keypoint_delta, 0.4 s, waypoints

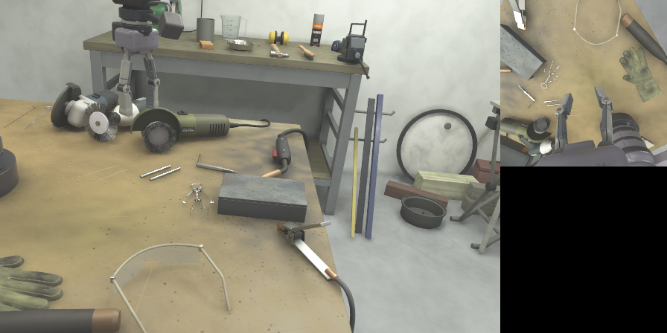R -148 184 582, 0 100 0, -52 0 -85, 40. Camera 424, 4 43 90, 100 -8 0

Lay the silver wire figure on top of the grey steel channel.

R538565594521499480480500521
